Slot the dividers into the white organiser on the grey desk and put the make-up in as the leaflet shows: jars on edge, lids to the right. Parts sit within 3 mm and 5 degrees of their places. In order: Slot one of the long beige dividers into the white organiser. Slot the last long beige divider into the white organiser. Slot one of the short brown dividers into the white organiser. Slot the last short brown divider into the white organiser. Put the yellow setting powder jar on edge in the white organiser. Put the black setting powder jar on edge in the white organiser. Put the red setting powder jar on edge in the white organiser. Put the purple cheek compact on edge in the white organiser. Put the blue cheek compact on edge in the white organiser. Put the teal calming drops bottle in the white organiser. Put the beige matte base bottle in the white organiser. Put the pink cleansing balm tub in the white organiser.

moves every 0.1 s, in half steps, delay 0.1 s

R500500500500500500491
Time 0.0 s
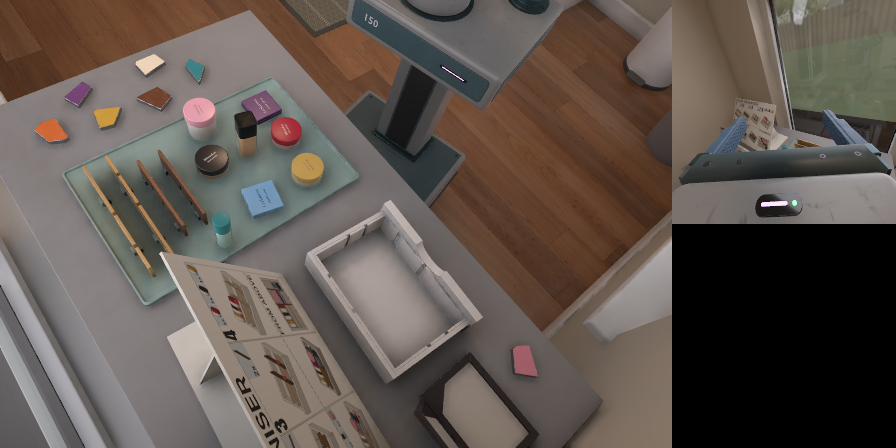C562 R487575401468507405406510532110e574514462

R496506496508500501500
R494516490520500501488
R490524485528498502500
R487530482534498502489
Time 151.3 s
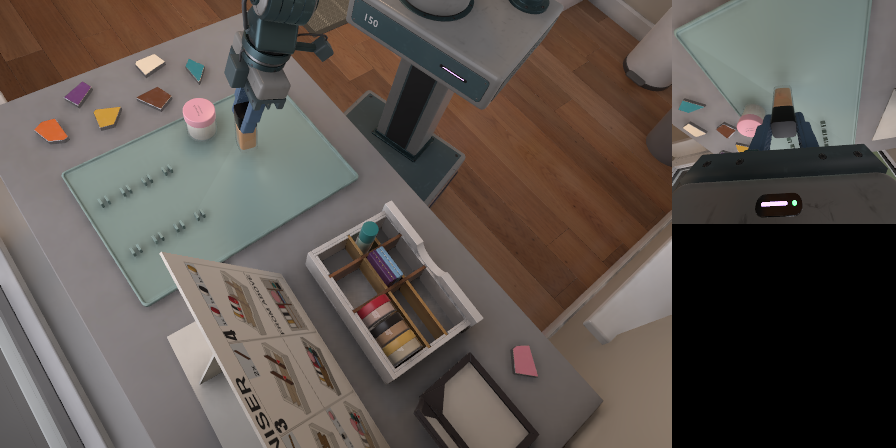C562 R484655375477597490541500409032e503543448

R579468486492496499500e541464501
R593480482490494501500e543466489
R597486471492490499500e537474478
R593486458495490497500e527484471
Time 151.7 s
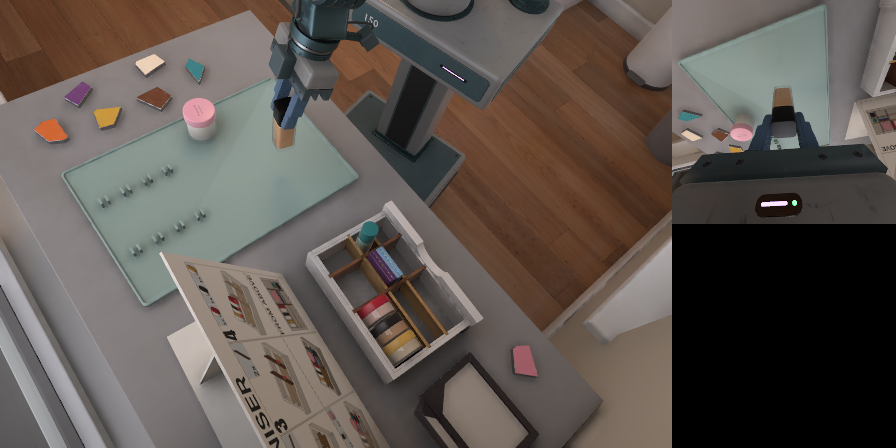C562 R501649372477596483545495411032e512535449

R588484449496490496500e518494463
R586484443496488498500e514500458
R584484442499488499500e512504450
R582484439501490499500e511510443
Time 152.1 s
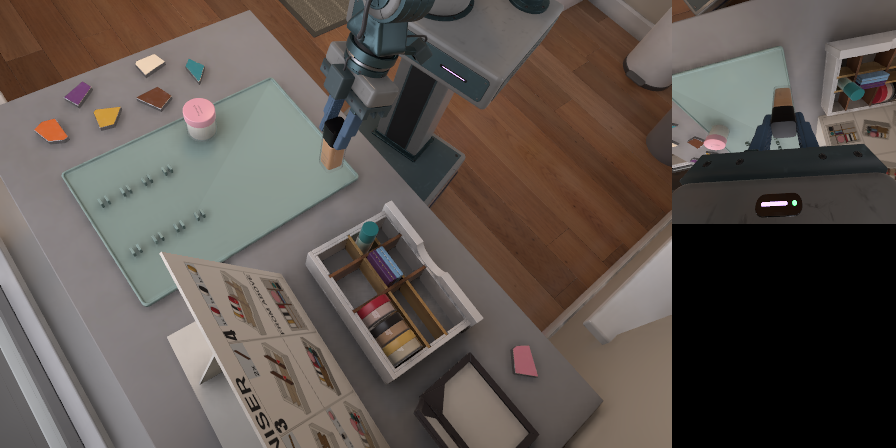C562 R520646361480595478552491415032e517533441

R575484431504492499500e508518434
R566486426506496500500e509526425
R552486420508498503500e511532418
R545490421508500503500e512538417
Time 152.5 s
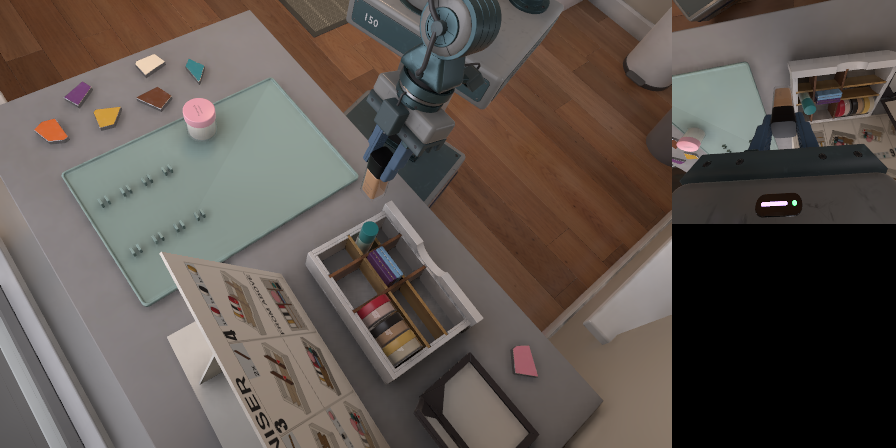C562 R536642345481596481556495417032e519537427

R529510442505500503500
R515528471
R505522490500500500500
R500506497
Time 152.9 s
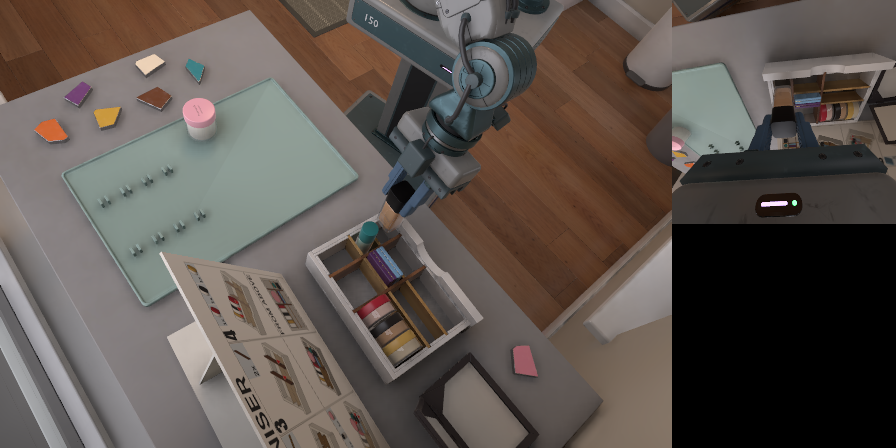C562 R541646335479597485556499417032e521544412

hold
hold
hold
R500502503
R498506504503500500500
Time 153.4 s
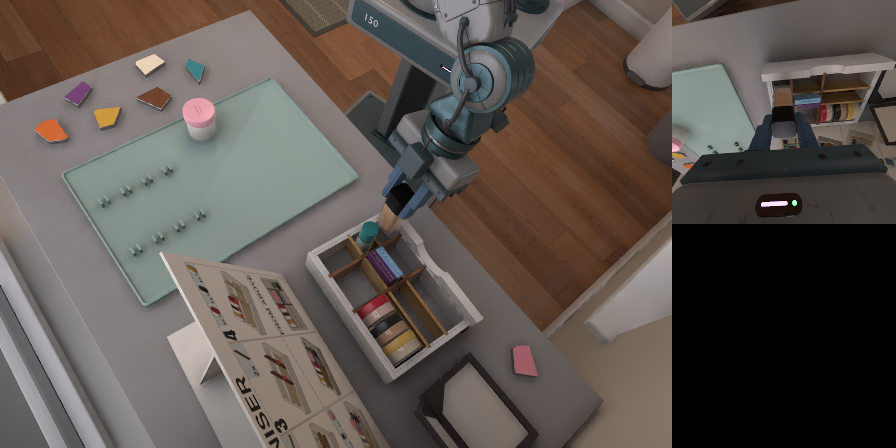C562 R541646335479597485556499417032e520544412

R498510504
R499510501
R500510500
R501510501
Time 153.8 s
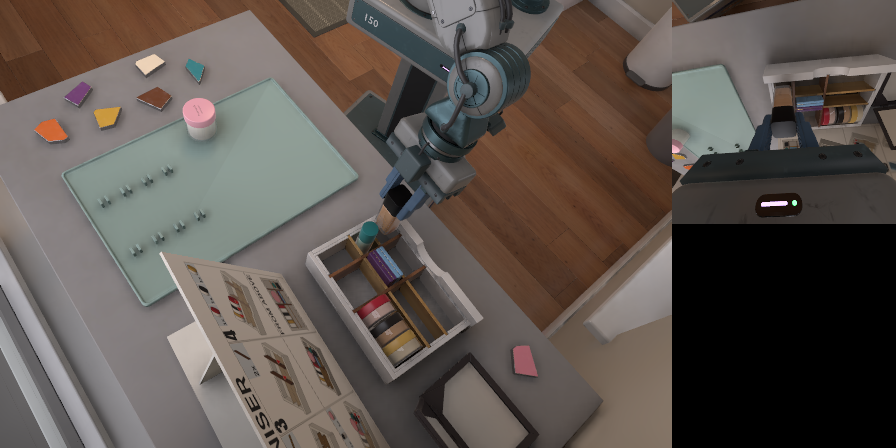C562 R541648335479597486556501417032e520545411

R501510501
R500510500
R500510500
R500510500
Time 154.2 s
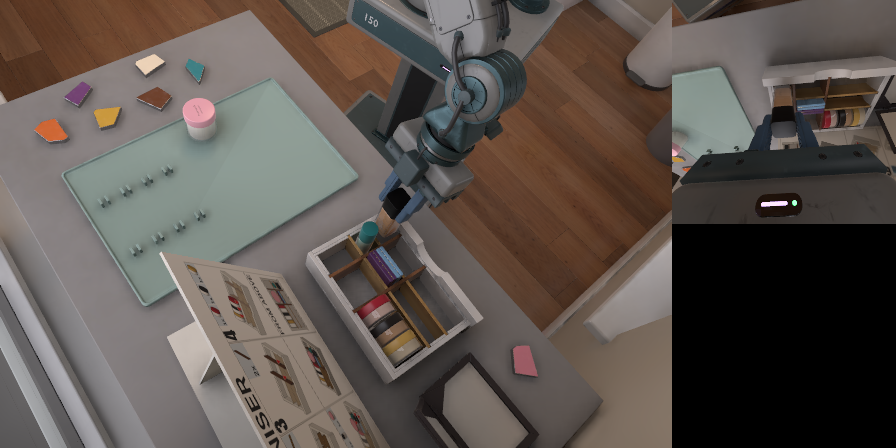C562 R541650335479597487556501417032e520546410

R500510500
R500512500
R500512500
R500510500
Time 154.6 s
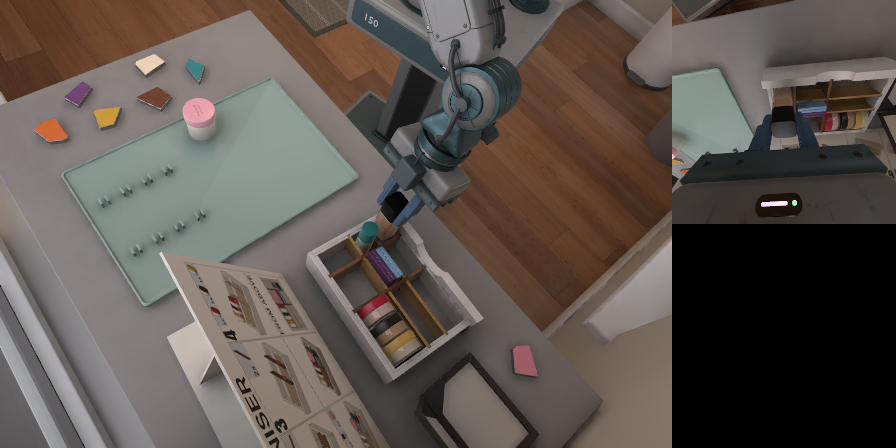C562 R541653335479597486556501417032e520547409

R500510500
R499510501
R499510501e495508497
R500510500e493510495
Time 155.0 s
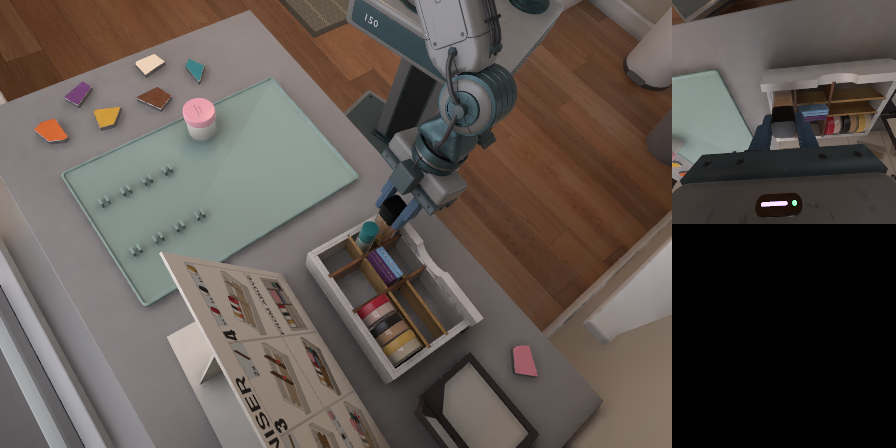C562 R541656335479597487556501417032e520548408

R500510500
R500510500
R500510500
R500510500
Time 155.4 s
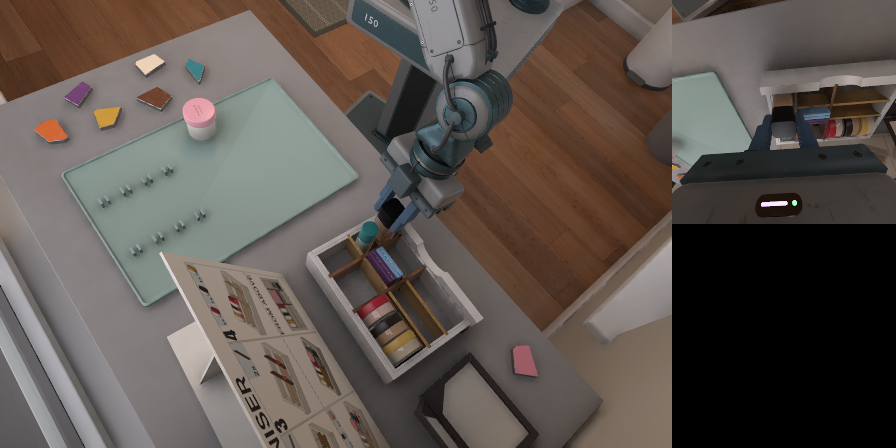C562 R541658335479597486556501417032e519550407

R500510500
R500510500
R500510500
R500510500
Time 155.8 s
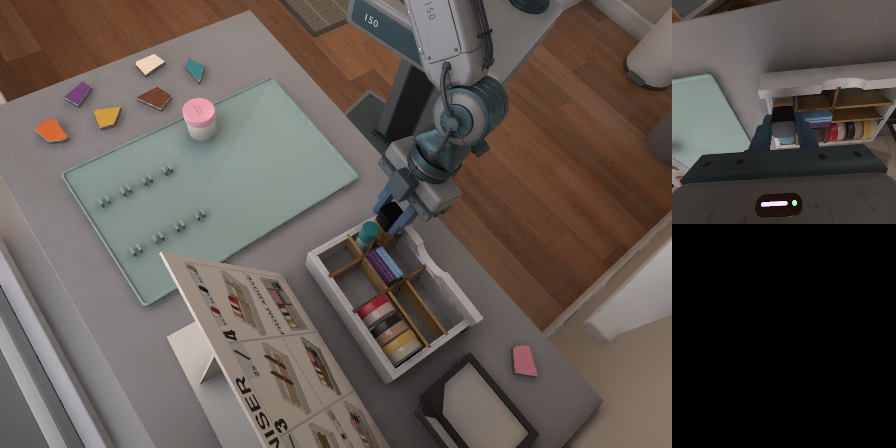C562 R541660335479597486556500417032e519551405

R501512501
R501512501
R500508500
R500500500
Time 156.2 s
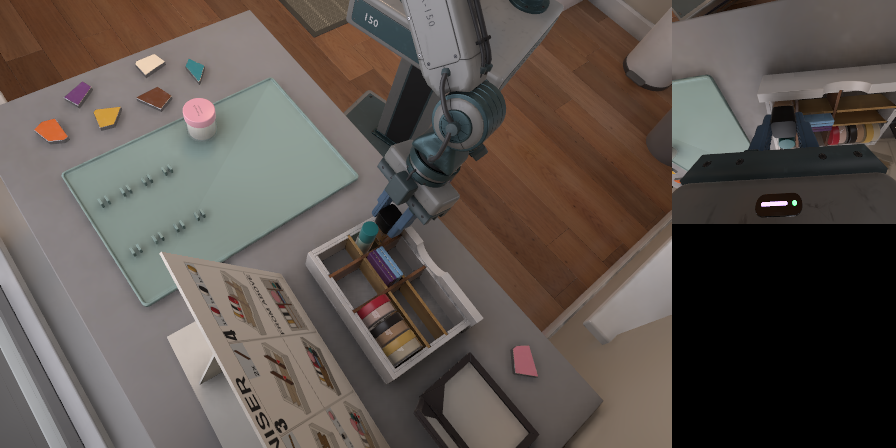C562 R541662335478597486556501417032e519552404

hold
hold
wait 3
R500500500500500500514
R500500500500500500505
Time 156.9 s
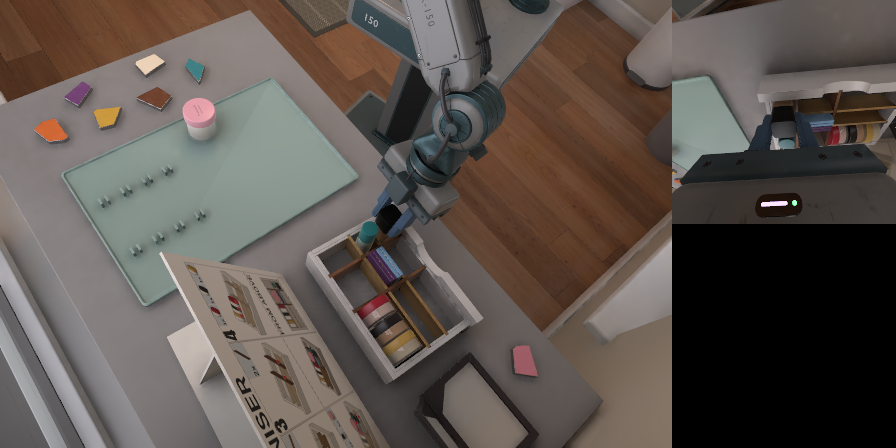C562 R541662335479597486556501417032e519552404

hold
hold
hold
hold
R499470501
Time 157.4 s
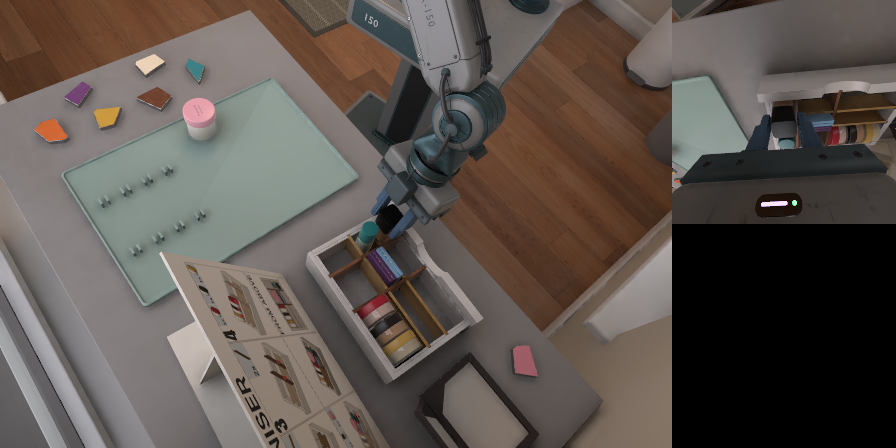C562 R541662335479597486556501417037e519552404

R496440504
R476436516494500500500
R453450528490502498500e481462570
R431464542488502495500
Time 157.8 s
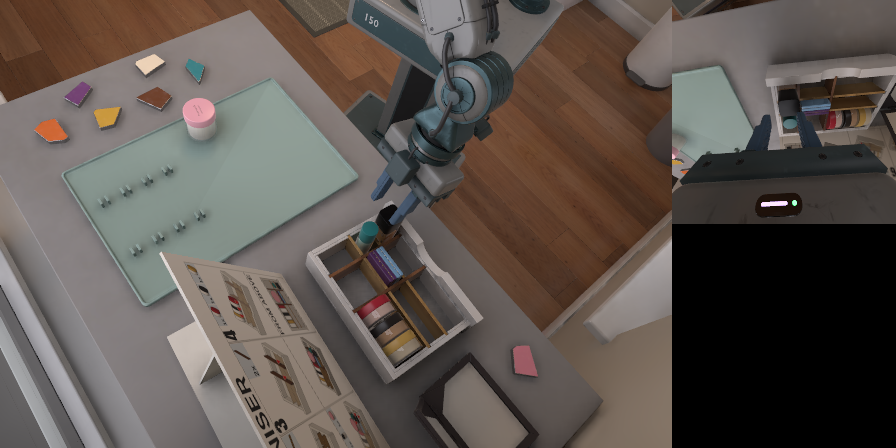C562 R537652337479596484556498417037e520546411

R419474550486502496511
R414482554487504498500e480470587
R413488555492506499517e481480581
R410494558494506500500e484486573
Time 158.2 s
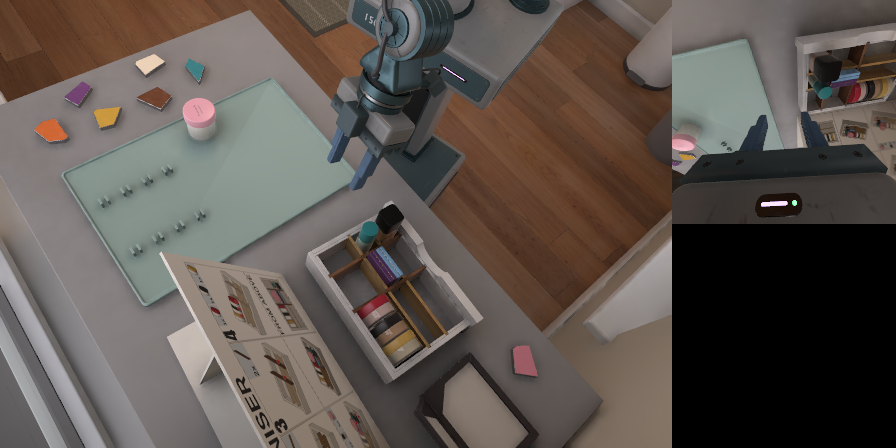C562 R520646348481595475553489416061e515538429

R411496560497508503507e487488564
R408498559500508503500e489494557
R408502559503508503500e488498553
R408502559505508503500e486502547
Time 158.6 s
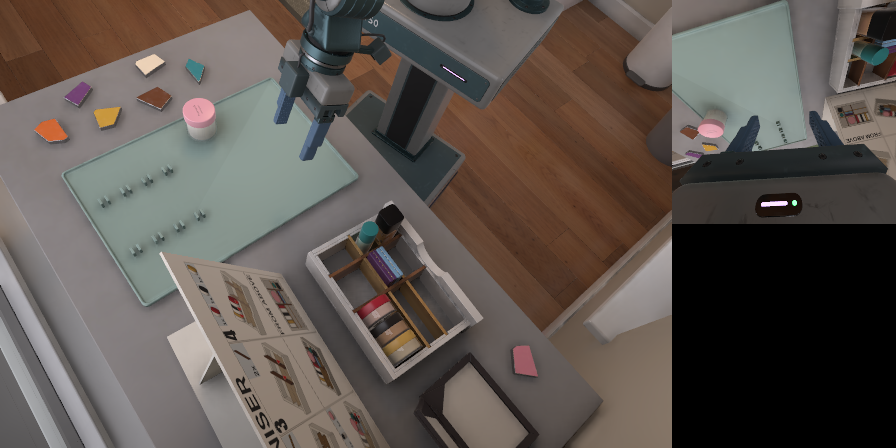C562 R500645361478594474549488414072e512536444

R411502560507508505500e485506543
R411510560508508503500e479514540
R411516560508508501500e474520537
R414524560510506499500e468526531
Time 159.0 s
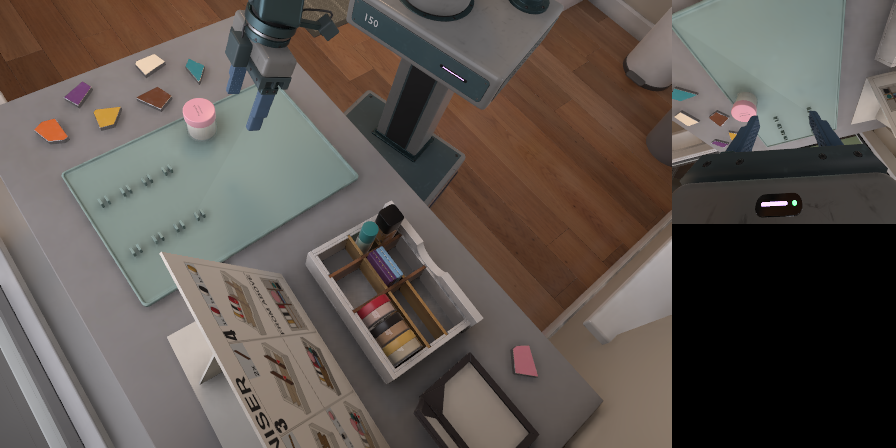C562 R481647374475595481544493410072e508538454

R420528557511506498500e467530526
R435524547509506498500e473528518
R453518534507504499500e481520512
R475510517
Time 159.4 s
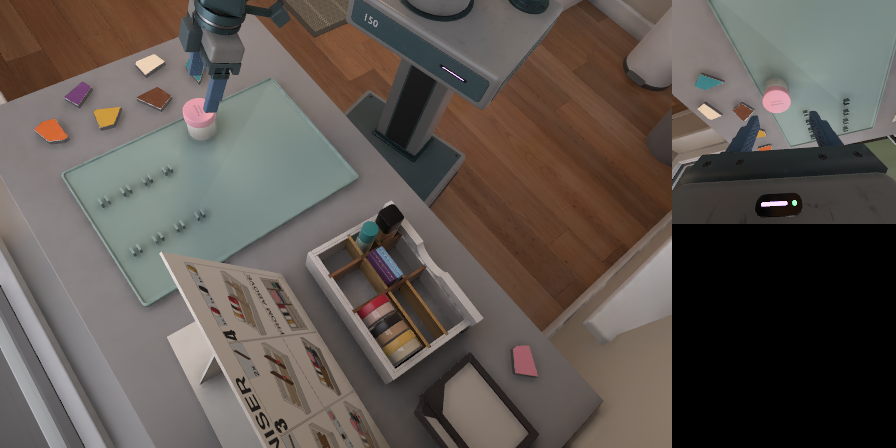C562 R465652385476596488540498408072e501544460

hold
hold
hold
hold
R499524499
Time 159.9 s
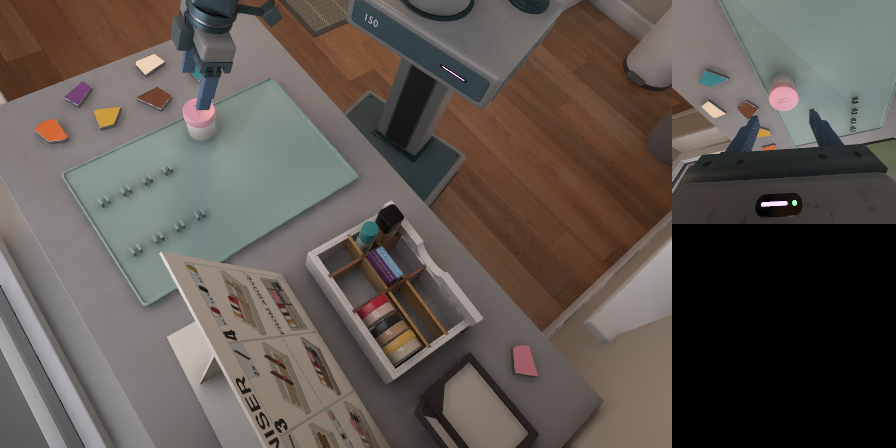C562 R463653386476597489540500408072e500545461

R495548497501500499500
R493552495
R495544497
R495538497e482524486
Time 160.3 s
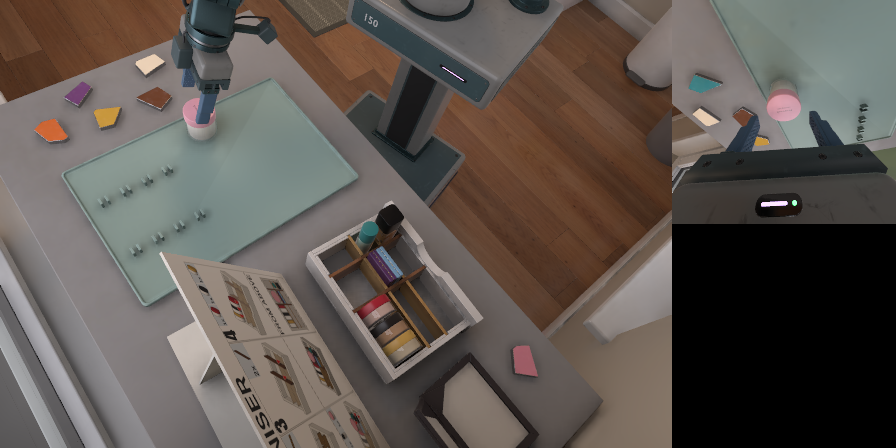C562 R462662386477597490540500408072e496549458

R495534497e484522490
R497520497e490512495
hold
R501500501
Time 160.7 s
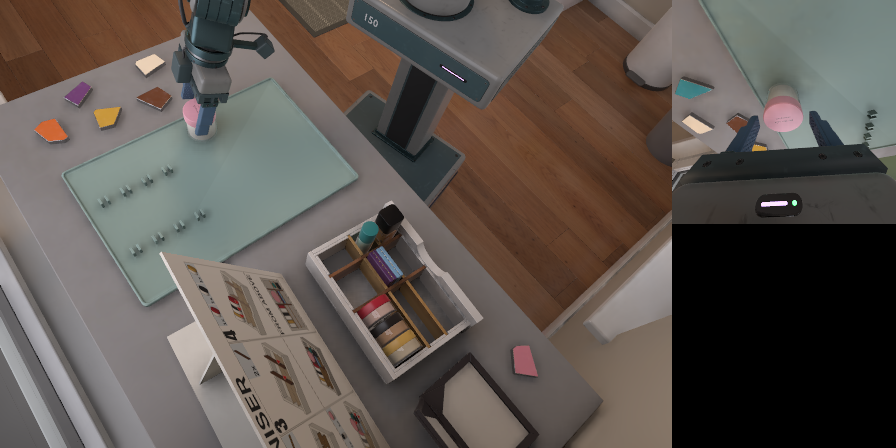C562 R461668385477597490540500408072e493553455

R500500503500500500460
R499500501500500500460
R500500500500500500460
R500500500500500500490
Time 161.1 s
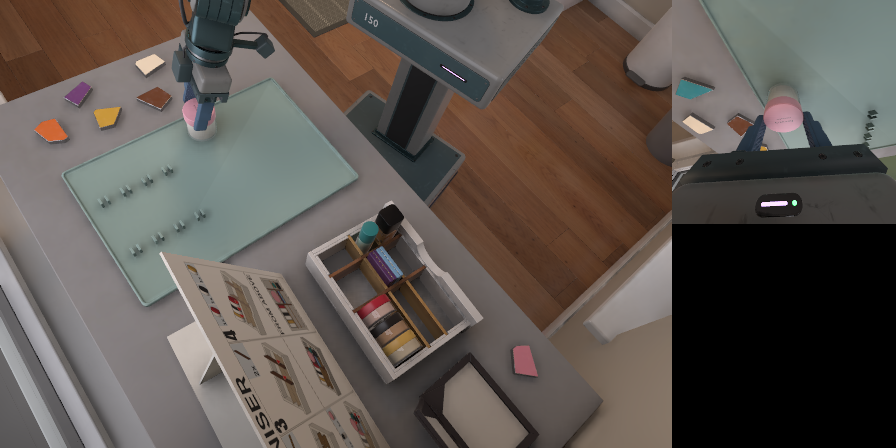C562 R461668385477597490540500408053e493553455

R501500499500500500490
R500500500500500500490
hold
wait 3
R501468499
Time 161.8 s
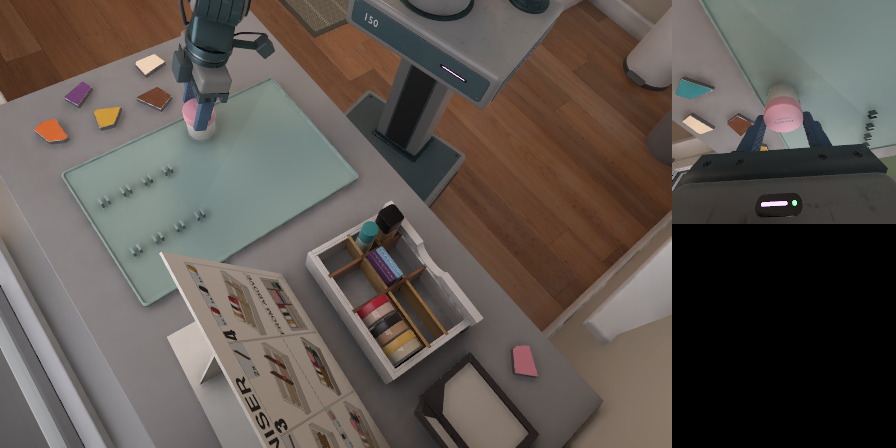C562 R461668385477597490540500408053e493553455

R503440495
R513440470496504501500e521474500
R522458438489510502500e513486478
R531474411484512503500e510494457
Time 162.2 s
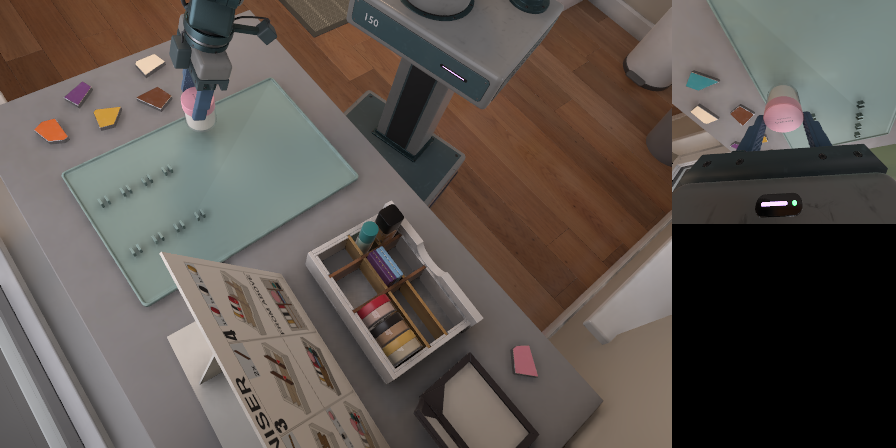C562 R463659383476596489539499408053e497549456

R539482399483514502500
R547488400482514500500
R554490401482514497500
R564490409482514495500e510504445
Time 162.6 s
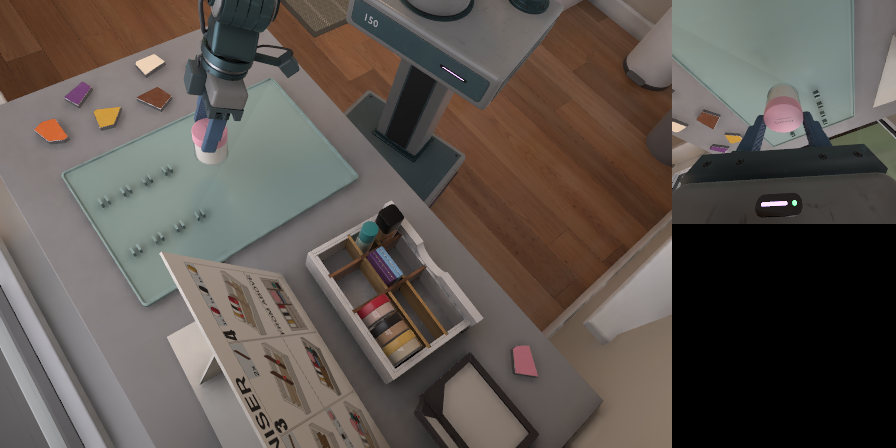C562 R471655362473594480529488405053e499548445

R571490414485514492500e510506448
R572492418486514491500e516506446
R575490418489516491500e518508442
R576490420494516490500
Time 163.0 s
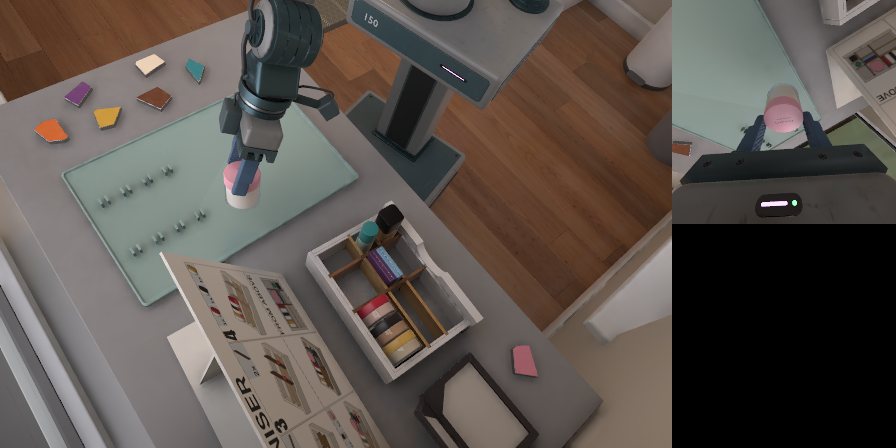C562 R485653343475593472517476404053e502549432

R576490423499516490500
R578492428503518492500
R582492433507518493500e533520426
R586492443516520497500e540526419
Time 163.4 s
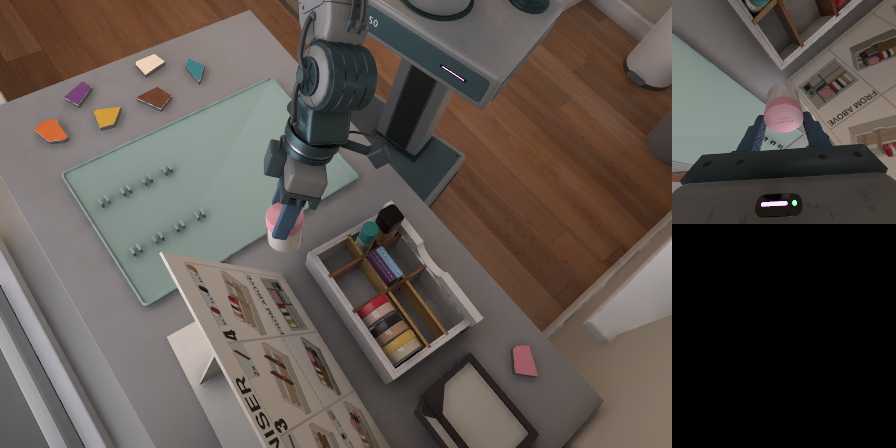C562 R502651326478594475503475403053e508551417

R587492453524520500500e555530411
R590492460527520503500e564534409
R586496467527520503500e565540413
R558514478518514503500e547538435
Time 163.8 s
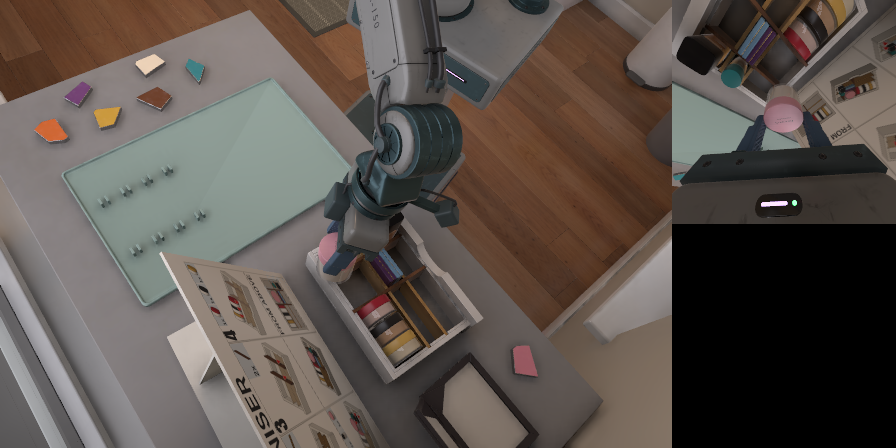C562 R521650315476597494488491401053e519558399

R532530488510506502500
R510524496
hold
hold
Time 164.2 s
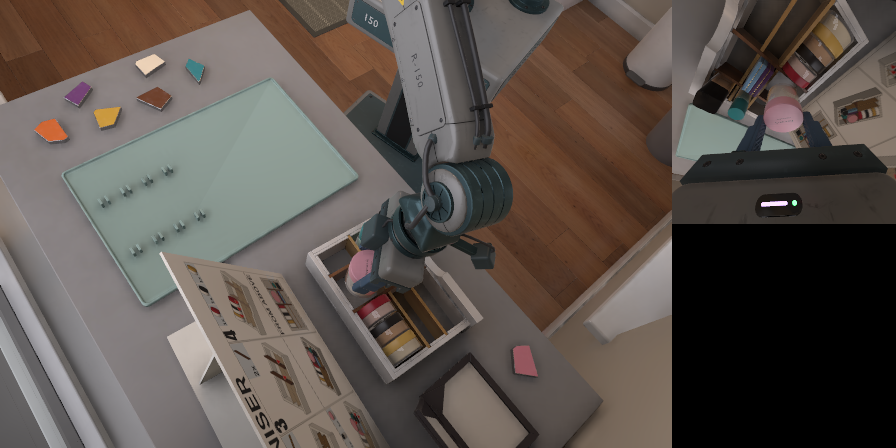C562 R529654312474597505481500402053e526564389

hold
R499500501500502500500
R500502503501502499500
R500506506
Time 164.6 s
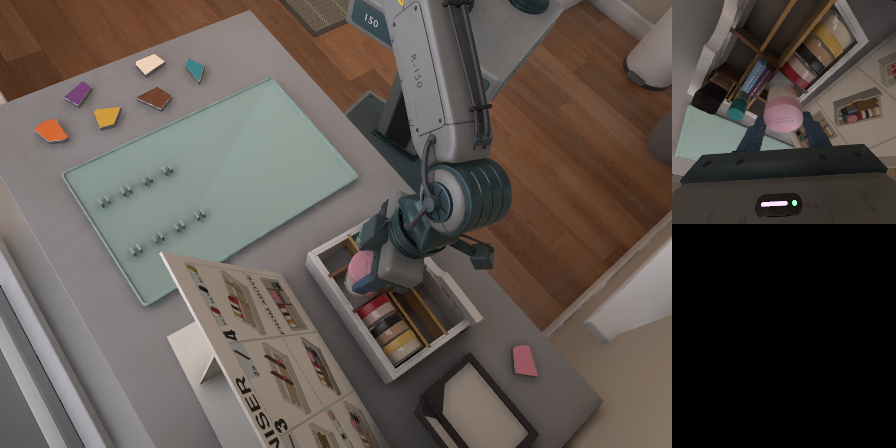C562 R529654312475597505481500402053e526564389

R500508506
R500510503
R500510500
R500512500
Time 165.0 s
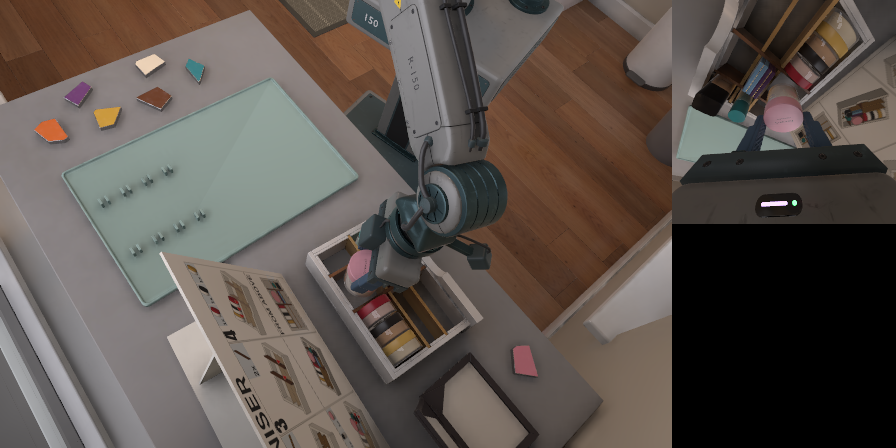C562 R529656313475597506481501402053e525565389

R500512500
R500510500
R500510500
R500510500
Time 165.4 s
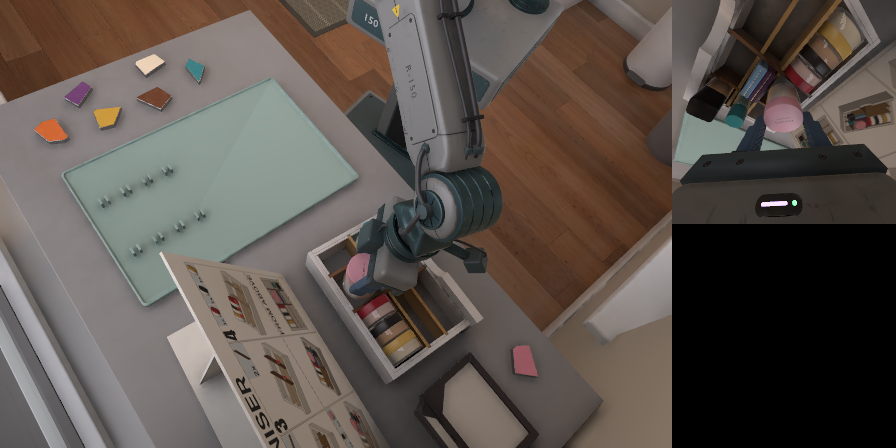C562 R529659313475597506481501402053e525566388

R501510501
R500510500
R500510500
R500510500
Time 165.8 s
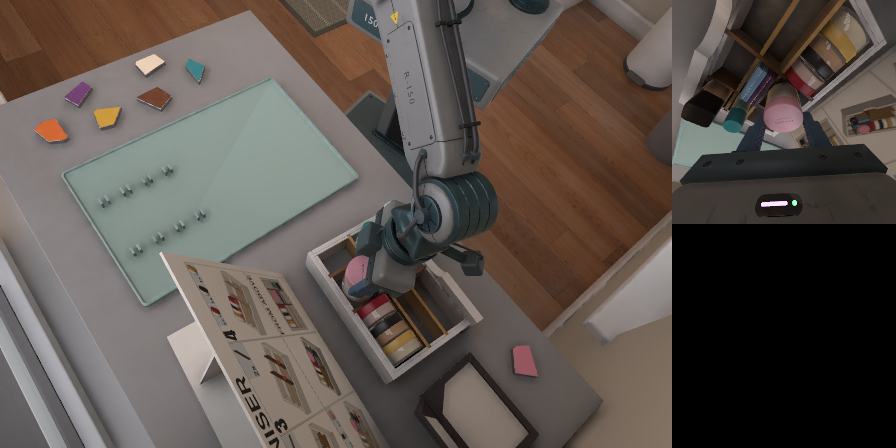C562 R529661313475597506481501402053e525567388

R500510500
R500510500
R500510500
R499512501
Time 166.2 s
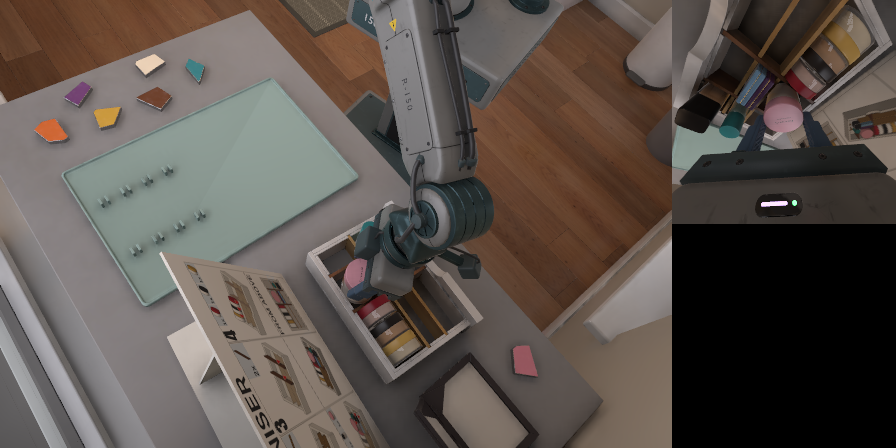C562 R529663313475597506481501402053e525568387

R499512501e492510499
R500510500
R500510500
R501510501
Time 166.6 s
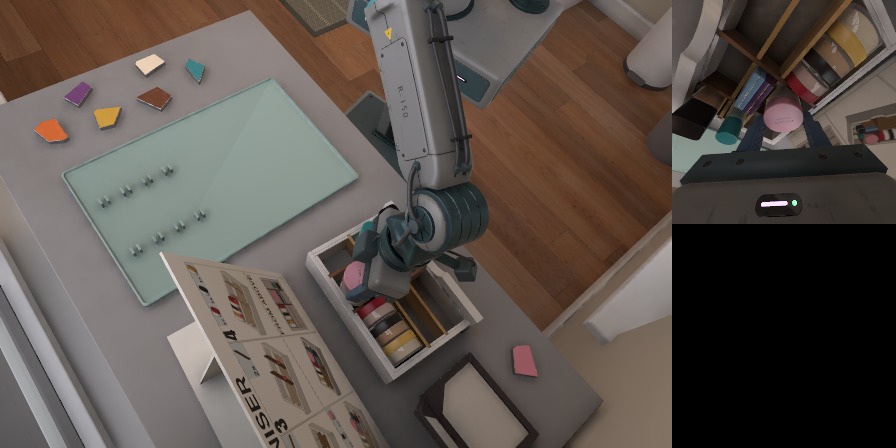C562 R529666313475597506481501402053e524570387

R500510500
R500506500
R500500500
hold
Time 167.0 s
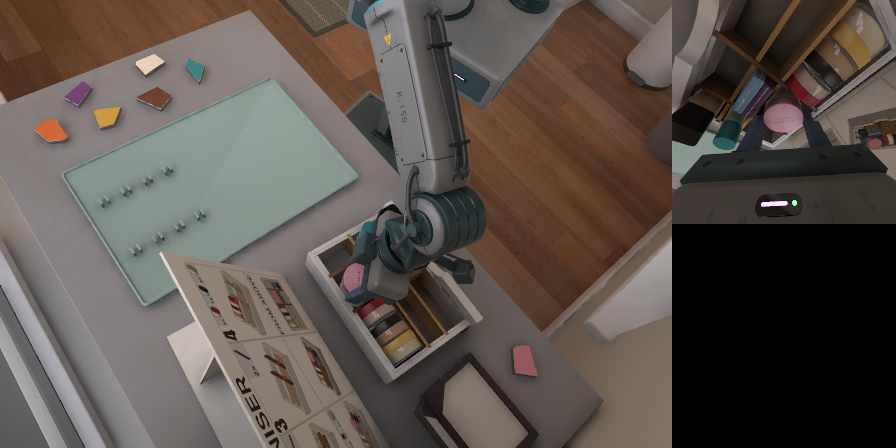C562 R529668313475597506480501402053e525571386

hold
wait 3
R500500500499500499515
R500500500499500499504
hold
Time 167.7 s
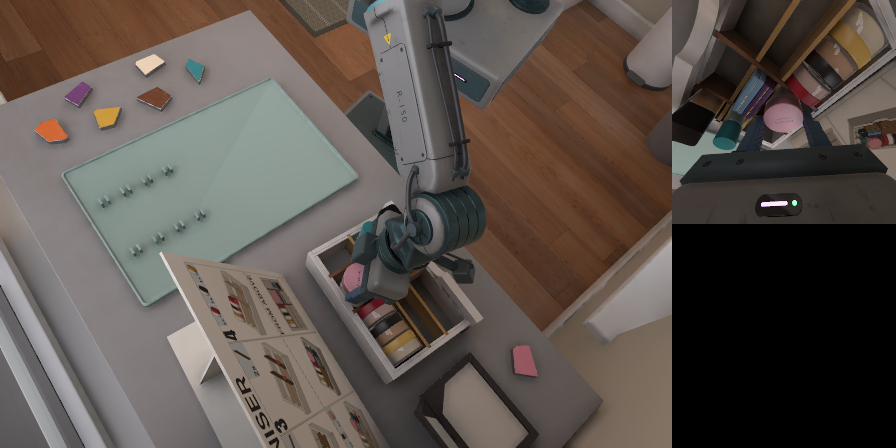C562 R529668313475597505481501402053e524571386

hold
hold
hold
hold
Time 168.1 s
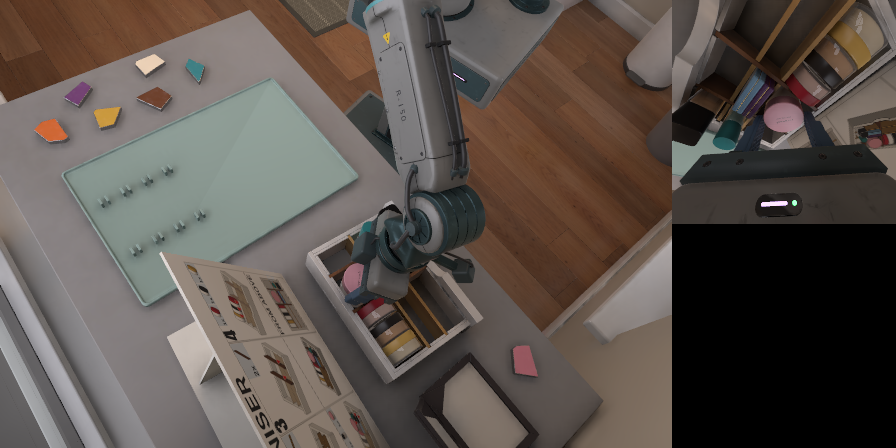C562 R529668313476597505481500402057e524571386

hold
R500474500500496500500
R500450500497492500500
R501450501496480498500
R501464501495470497500
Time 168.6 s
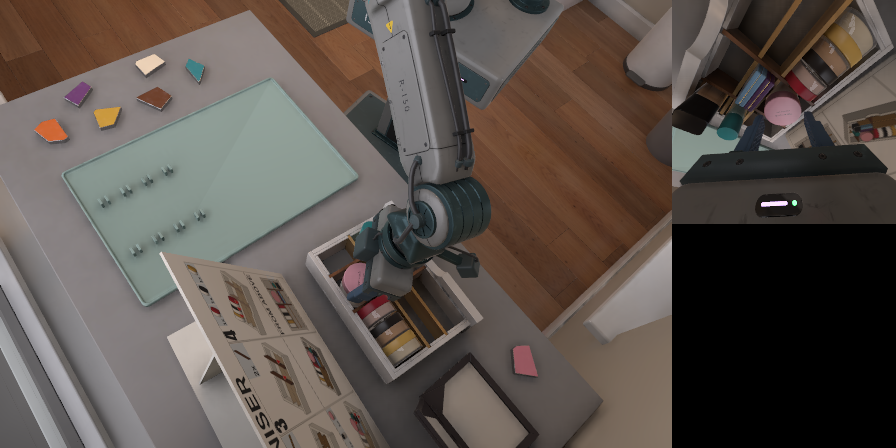C562 R529662313475597504484499401057e524567388

R501472499493464495500e478478530
R503472500492464497500e475480532
R502472506493464498500
R505474509494462500500
